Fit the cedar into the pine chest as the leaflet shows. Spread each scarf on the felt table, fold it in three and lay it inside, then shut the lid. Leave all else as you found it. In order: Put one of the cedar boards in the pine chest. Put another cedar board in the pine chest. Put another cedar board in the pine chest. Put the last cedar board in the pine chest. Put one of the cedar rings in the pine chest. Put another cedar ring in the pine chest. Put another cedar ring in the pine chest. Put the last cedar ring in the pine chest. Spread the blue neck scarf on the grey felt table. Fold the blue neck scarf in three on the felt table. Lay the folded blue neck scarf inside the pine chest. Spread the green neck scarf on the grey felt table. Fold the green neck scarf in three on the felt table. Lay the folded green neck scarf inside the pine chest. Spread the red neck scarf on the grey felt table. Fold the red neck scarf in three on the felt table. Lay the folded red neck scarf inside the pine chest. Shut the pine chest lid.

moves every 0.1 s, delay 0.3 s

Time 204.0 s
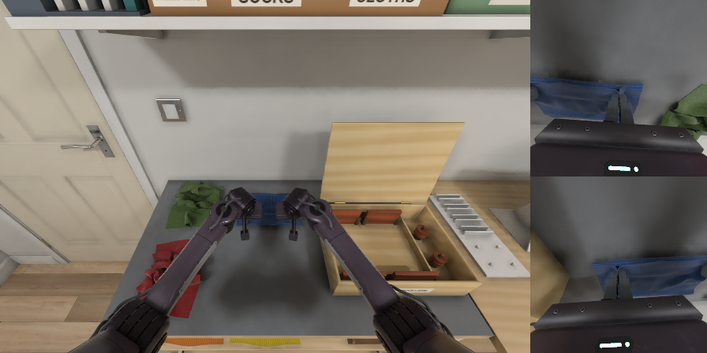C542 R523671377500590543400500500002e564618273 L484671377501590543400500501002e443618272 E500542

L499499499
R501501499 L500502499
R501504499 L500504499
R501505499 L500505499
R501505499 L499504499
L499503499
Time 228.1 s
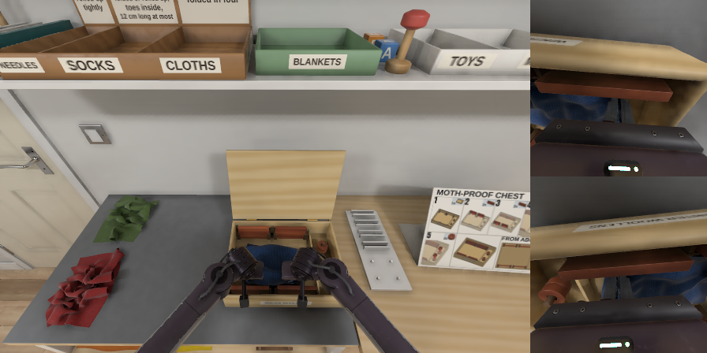C542 R527696333500596526400500501004e575627245 L485696333500596526400500501003e433629246 E500542

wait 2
R500502499 L500501499
R500503499500500500510 L500502499500500500510
R502502499500500500505 L499501500500500500506
R503502499499500500512 L497500500500500500513
R504502499 L496500499
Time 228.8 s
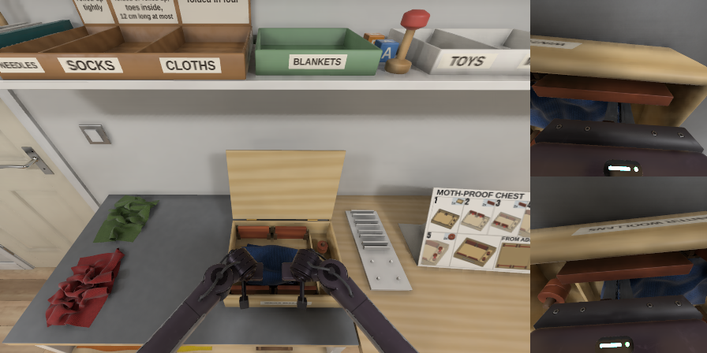C542 R527696333500596526400500501004e576627245 L485697333500597526400500501003e433629246 E500542

R504500499500500499515 L495500499500500500512
R505499499 L495499499
R504499500500500500508 L496499499500500500523
R504499500 L496499499
R504499499 L496499500
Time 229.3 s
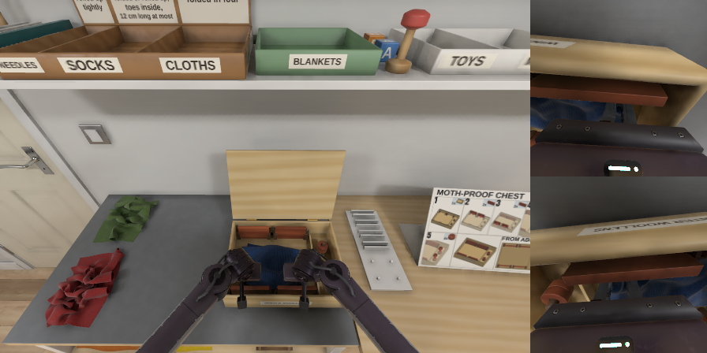C542 R529697332501597526400500501024e576627245 L482697333500597526400500501023e433629245 E500542

L497499500
hold
R500496499 L500496499
R500492499 L500492499
R500487500 L500487499
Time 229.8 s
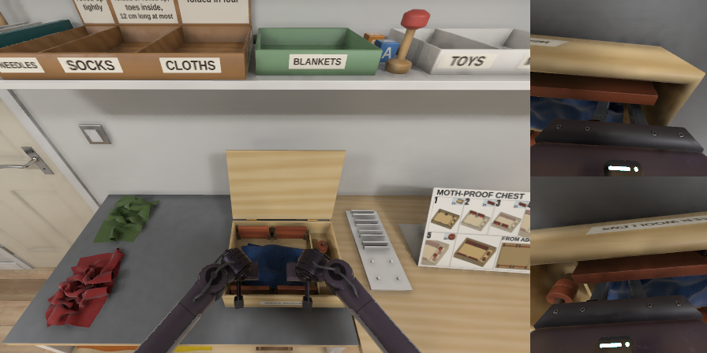C542 R531697333500597526400500501032e577627244 L481697333500597526400500501032e432629244 E500542

R500483500 L500483500
R500478501501500500500 L499477501501500500500
R501473502503500500500 L498473502502500500500
R503470503505500500500 L497471503504500500500
R504469503506500500503 L496469504506500500503
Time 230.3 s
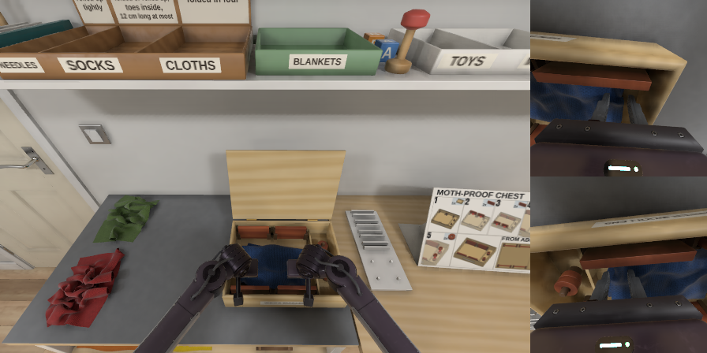C542 R531691333500597526400500501032e575628243 L481690334500596526400500501032e433629243 E500542

R507469504506500499500 L493469504507500500500
R510471504506500499504 L489471504507500500504
R511475504506500500500 L488476504506500500500
R510481504505500500500 L490481504505500500500
R507490502503500500500 L494489502
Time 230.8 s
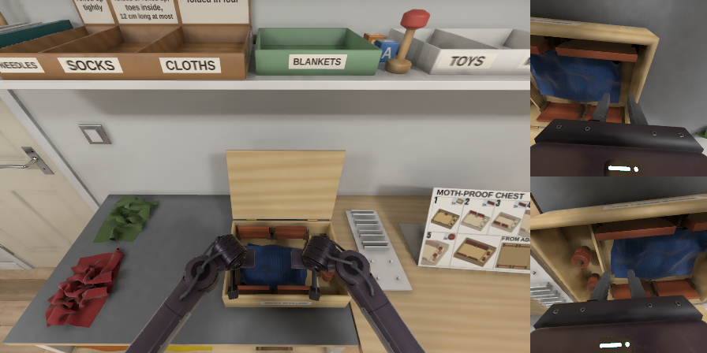C542 R534674335501594535400500501032e575628239 L478674336500593536400500501034e430629241 E500542

R503497500
L500500499
hold
R499499499
hold
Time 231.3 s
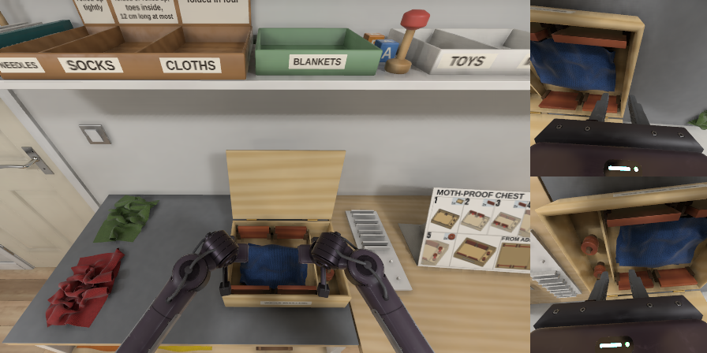C542 R537668337500591541400500501036e577628237 L475668337501591541400500501036e427629239 E500542

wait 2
B500502500
B500506500
B500512500
B500519499
B500525499
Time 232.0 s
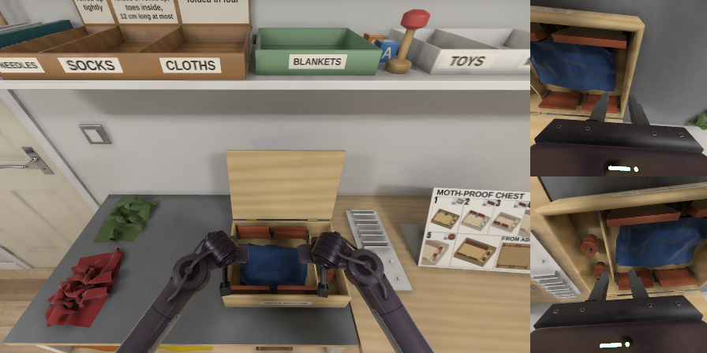C542 R537668337500591541400500501036e576628237 L475668337500591541400500501036e426628239 E500542

B500531500
L498499499 B500537500
B500542499
B500547499
B500551499
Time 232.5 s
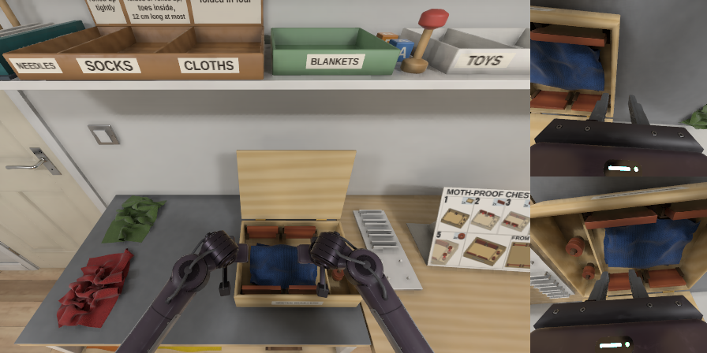C542 R537668337500591541400500501036e576628237 L474668337500591541400500501036e426628239 E500542

B500555499
B500559499
B499562498
B499564498
B500565499
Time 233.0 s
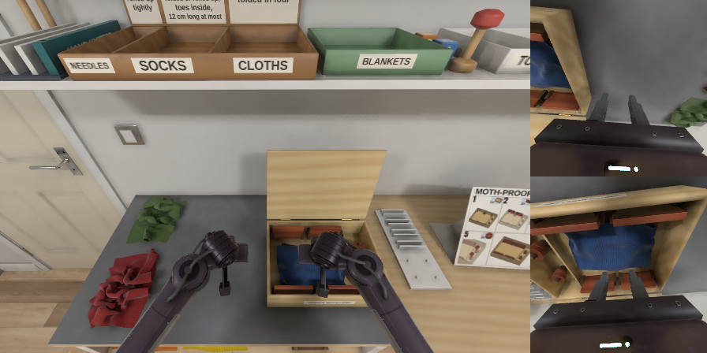C542 R537668337500591541400500501036e577628237 L474668337500591541400500501036e426629239 E500542

B500567499
B500568499
B500568499
B500567499
B500566498
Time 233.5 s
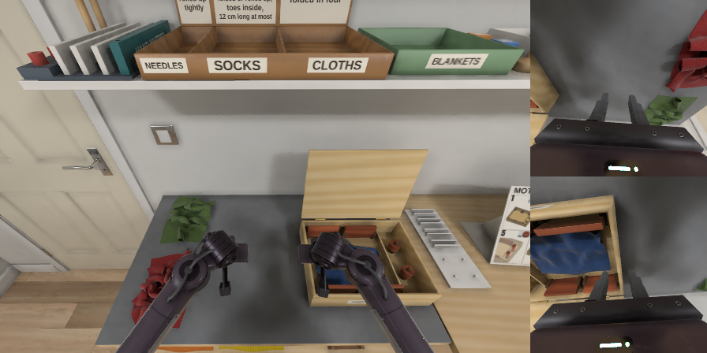C542 R537668337500591541400500501036e577628237 L475668337500591541400500501036e427628239 E500542

B500563498
B500561499
B500558499
B500554499
B500550499
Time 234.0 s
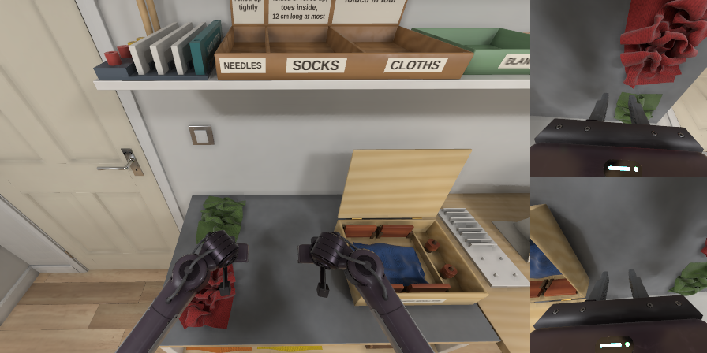C542 R537668337501591541400500501036e578628237 L475668337501591541400500501036e427629239 E500542

B500546499
B500541499
B499535499
B499529499
B500524500
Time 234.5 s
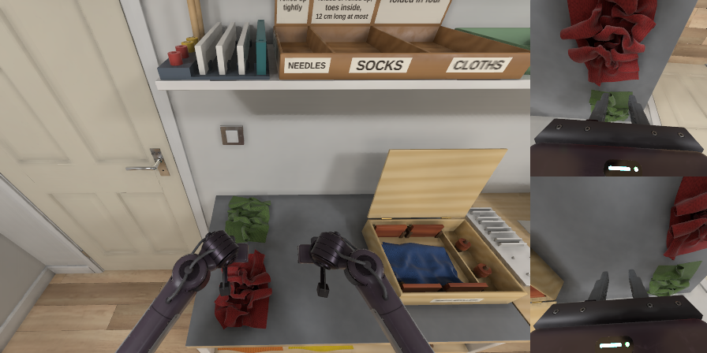C542 R537668337501591541400500501036e578628237 L475668337501591541400500501036e428629239 E500542

B500517500
B500511500
hold
hold
hold
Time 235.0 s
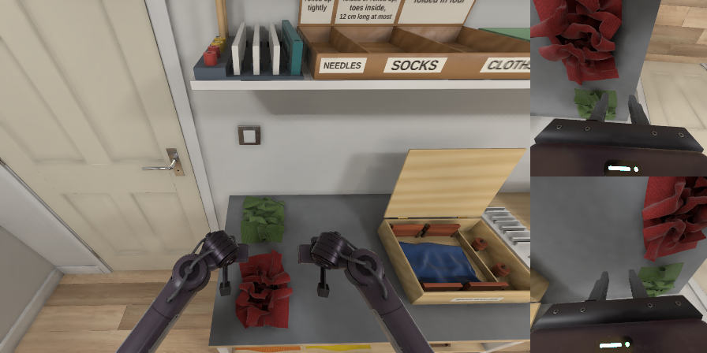C542 R538668337501591541400500501036e578628237 L475668337501591541400500501036e428629239 E500542

hold
hold
hold
R495501505 L499500505
R492502512 L500501512
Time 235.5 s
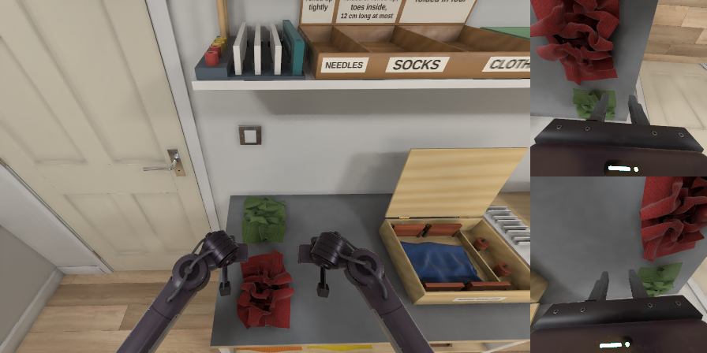C542 R537668337500591541400500501036e577628237 L475668337500591541400500501036e427629239 E500542

R488504519 L501503518
R483506524 L501504523
R481506526501500500500 L500504525501499500500
R481505526501499500500 L500504526
R482505525 L500504526
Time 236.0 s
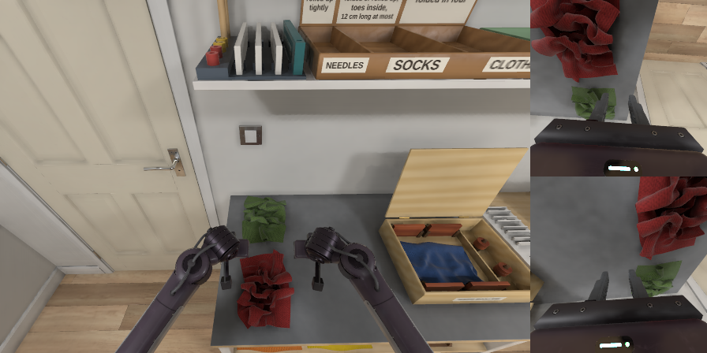C542 R534669342501591541400500501036e576627243 L475669342500591541400500501036e429629243 E500542

R482505525 L500503525
R482505526 L500503526
R482505526501499500500 L500504526501500500500
R481505526 L501504525
R483505525 L500503523
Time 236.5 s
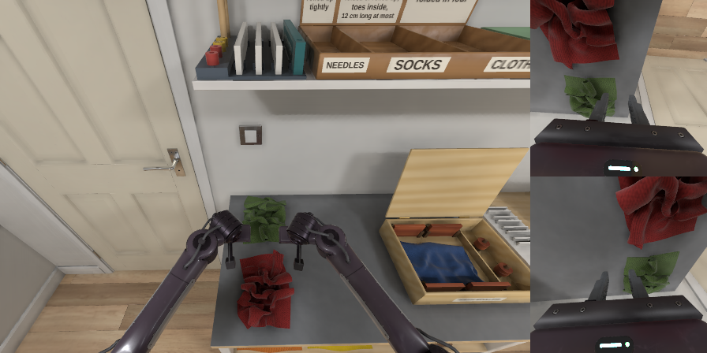C542 R524673357500591541400500500036e571624258 L475671357500591541400500500036e434627254 E500542

R486503520501500500500 L500502519
R490502513 L500501513501500500500
R495500505 L500500506
hold
hold
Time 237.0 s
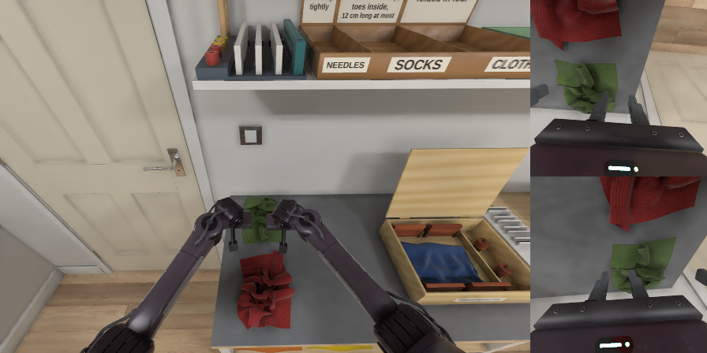C543 R514676371501591542400501500036e562618273 L475674371500591542400500500036e438622265 E500542

hold
L500499499
hold
hold
R501499499
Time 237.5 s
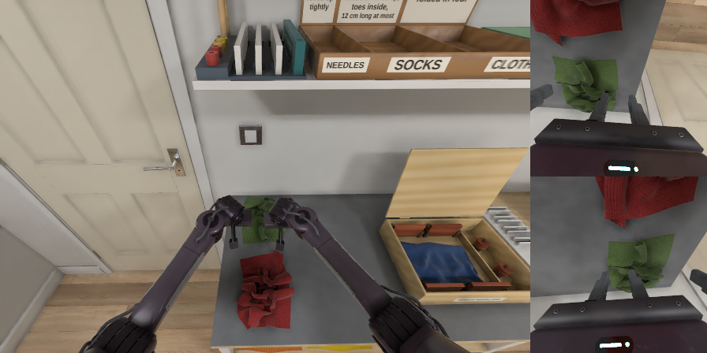C542 R513676372500591542400501500036e562618274 L475674372500591542400500500036e438622266 E500542

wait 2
R500500499
hold
R500501499 L500502499
R500508499e500507503 L500508499e500507503
R500516499e500516503 L500516499e500516503
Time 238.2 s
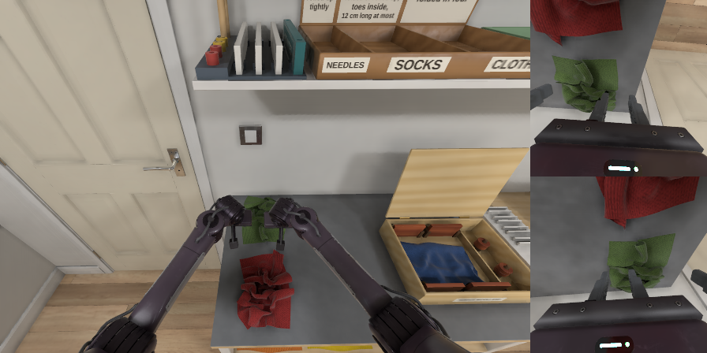C542 R513677372500591542400501500036e562618273 L475674372500591542400500500036e438622266 E500542

R501522499e499520503 L500522499e501521503
R501522500e499520502 L500522499e502520503
R501520499e499520502 L500519499e502520502
R500512498e499516502 L500512499e502516502
R500504498e498507502 Le501507503
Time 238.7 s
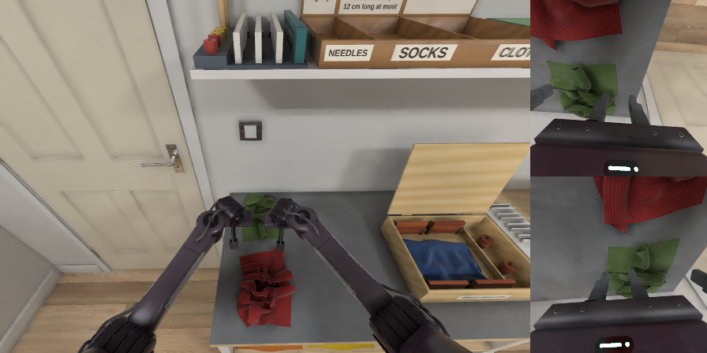C542 R513677372500591542400500500036e562617274 L475675372500591542400500500036e438622266 E500542

hold
hold
hold
L500500499
R500501500
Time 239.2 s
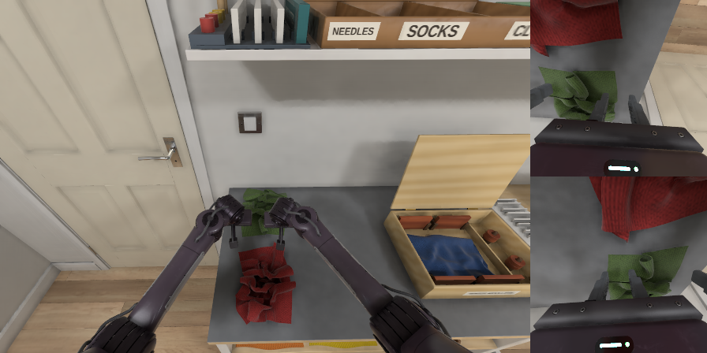C542 R513676372500591542400501500036e562618274 L475674372500591542400500500036e438622266 E500542

R499507503
R498513505500500501500
R497516505
R498516503
R499511501
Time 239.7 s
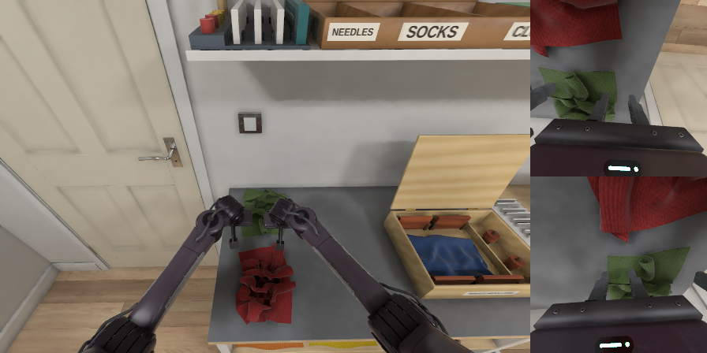C542 R513679373500591542400500500036e561617275 L475674372500591542400500500036e438622266 E500542

R500506500
R500504499
R500504498
R500503498
R501501499500500500497
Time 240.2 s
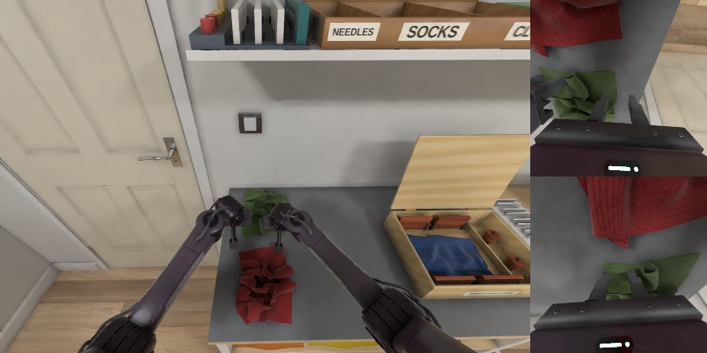C542 R512686375500591542400500500036e559616277 L475674372500591542400500500036e438622266 E500542

R501501499500500500490
R501501498500500500490
hold
hold
R501501498500500500496
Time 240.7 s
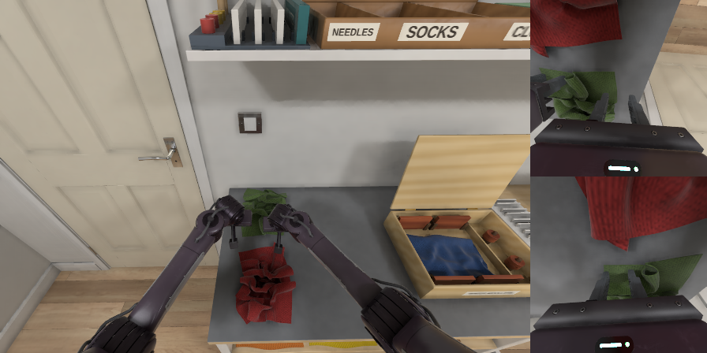C542 R512687375500591542400500500027e559616277 L475674372500591542400500500036e438622267 E500542

hold
hold
R500501498500500500493
hold
hold
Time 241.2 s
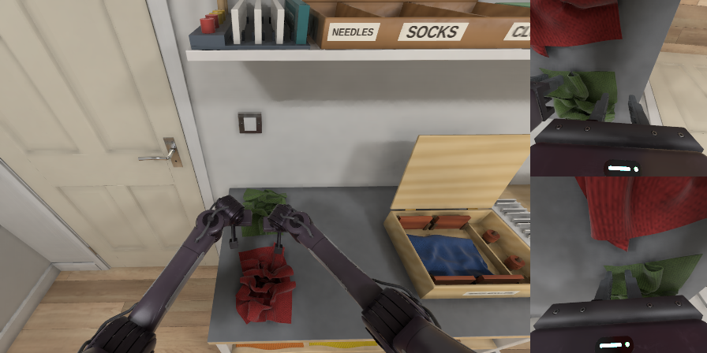C542 R512686375499590543400499500023e559616277 L475674372500591542400500500036e438622267 E500542

hold
R500501499499500500495
hold
hold
hold
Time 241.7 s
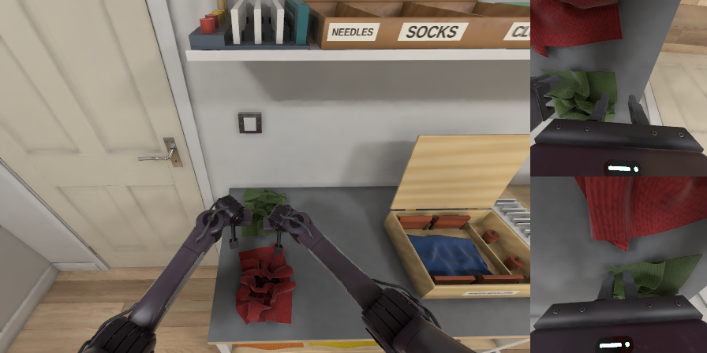C542 R512686375500590543400500500011e559616277 L475674372500591542400500500036e438622267 E500542

R500501498500500500496
hold
R501501498500500500504
hold
hold
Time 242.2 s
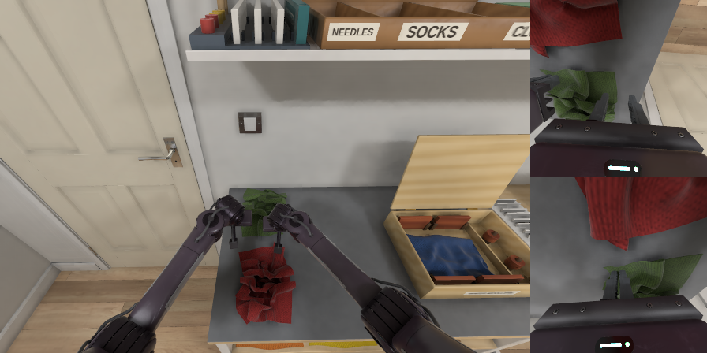C542 R512686375500591542400500500004e558615277 L475674372500591542400500500036e438622267 E500542

R500501498500500500495
hold
hold
hold
hold
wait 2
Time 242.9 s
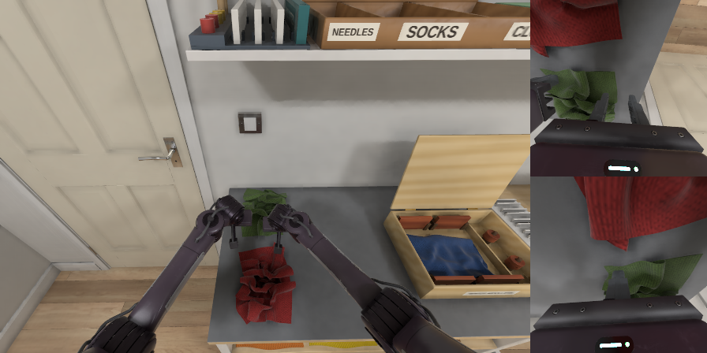C542 R512686375500590543400500500000e559616277 L475674372500591542400500500036e438622266 E500542

hold
R501501498
R502499498
R505496498 L501500500
R510494498 L505504501500499500500
R515494497 L510507502
R518497496 L514509501
R518499497 L515511499
R514500497 L514512499
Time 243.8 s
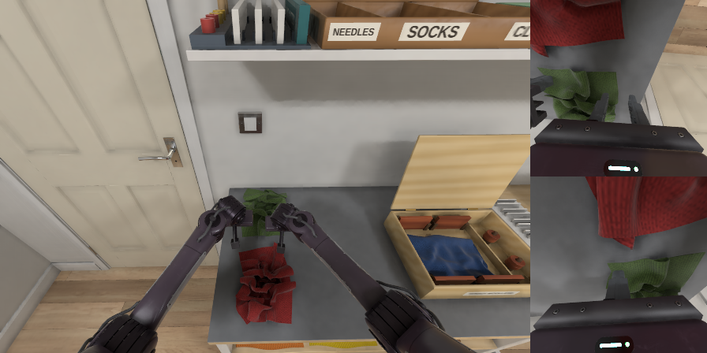C542 R516685375500591542400500500000e562617275 L477676373500591542400500499036e439621268 E500542

R510500498 L510512499
L507511499
L504510499
L502508499
L500506499
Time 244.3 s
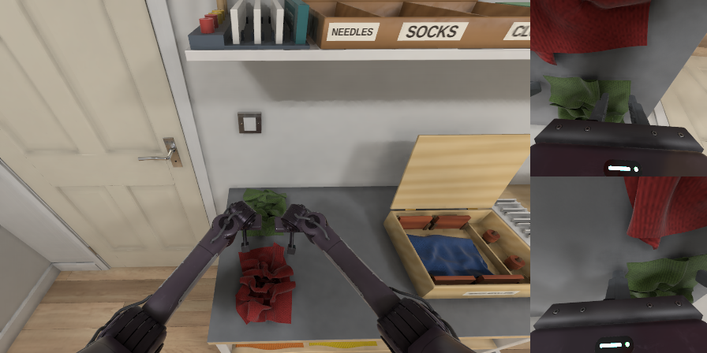C542 R522685374500591542400500500000e565618273 L483682373499591542400500499036e442620270 E500542

L499504499
L499504499
hold
L500502498500500500497
L500502498500500500490
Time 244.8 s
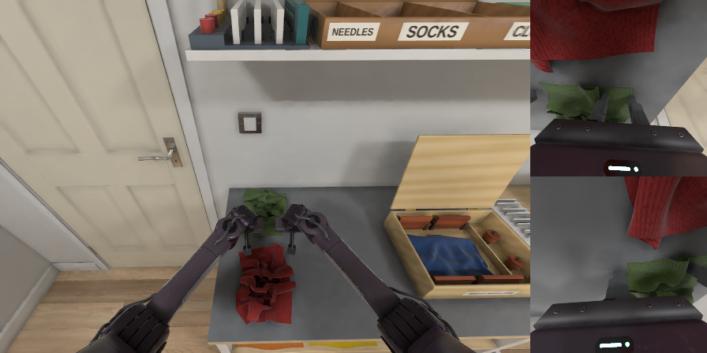C542 R522685374500591542400500500000e565618273 L484686373500591542400500499036e443620271 E500542

L500502498500500500490
L500502498500500500490
hold
L499502498
hold
L499502498499500500496
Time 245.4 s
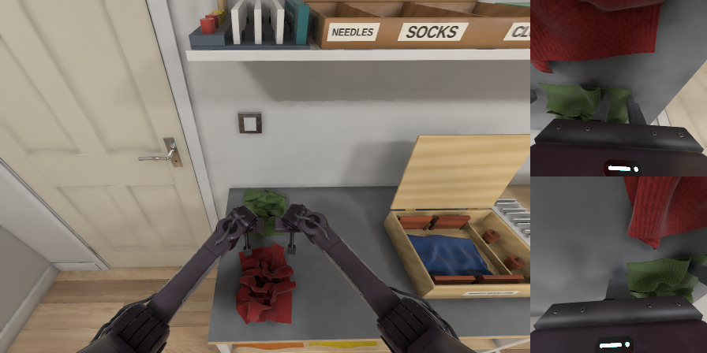C542 R522685374500591542400500500000e565618273 L484687374500590543400500499026e443620271 E500542

hold
hold
hold
hold
hold
L499502498500500500493
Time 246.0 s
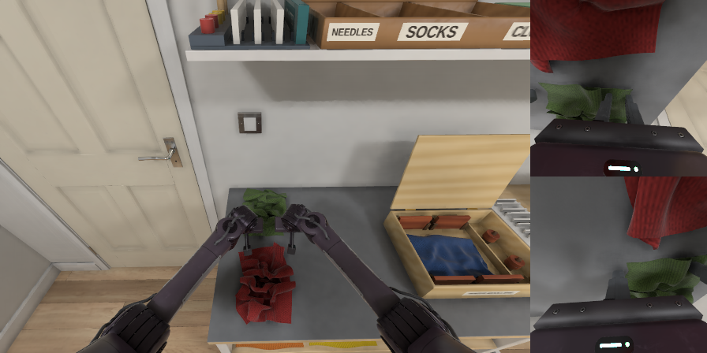C542 R522685374500591542400500500000e565618273 L484687374500591542400500499022e443620271 E500542

hold
hold
hold
L498502498499500500495
hold
R500499499
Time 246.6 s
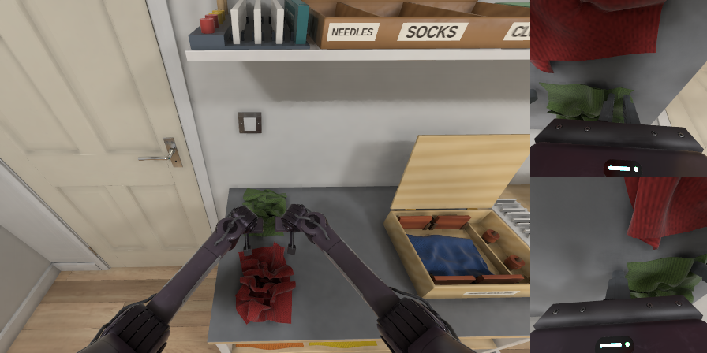C542 R522685374500591542400500500000e565618273 L484687374500590543400501499016e443620271 E500542

hold
L499502498500500501496
hold
L499502498500500500504
hold
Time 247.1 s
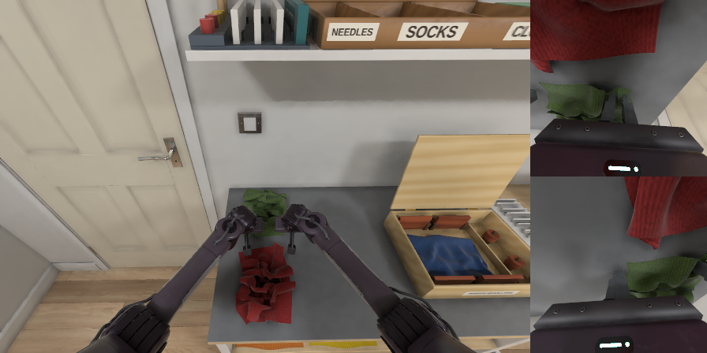C542 R522685374500591542400500500000e565618273 L484687374500591542400501499011e443620271 E500542

hold
L499502498499500500495
hold
hold
hold
hold
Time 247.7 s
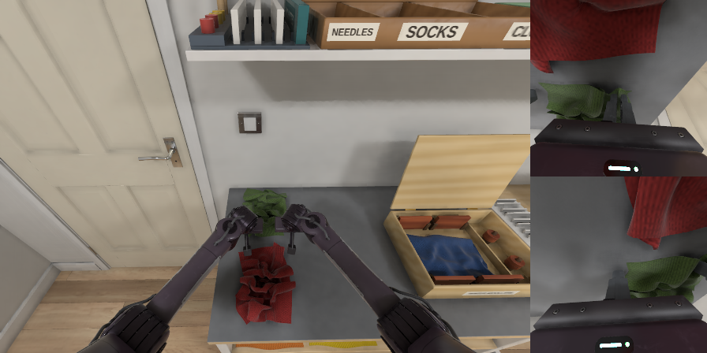C542 R522685374500591542400500500000e565618273 L484687374500590543400501499006e443620271 E500542

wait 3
R499495500500500500515 L498500498
R498490500500500500530 L496497498
R493489501 L492495499
R489490501500500500535 L489494499
R484493501 L486496499
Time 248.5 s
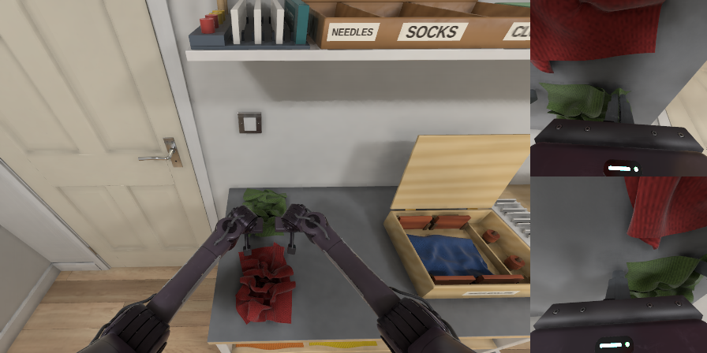C542 R522684374500591542400500500000e565618273 L484687373500591542400501499002e443620271 E500542

R482497501 L485498499
R483500501 L487500499
R485502500 L490500499
R490504499 L494498499
R494504499 L497498499
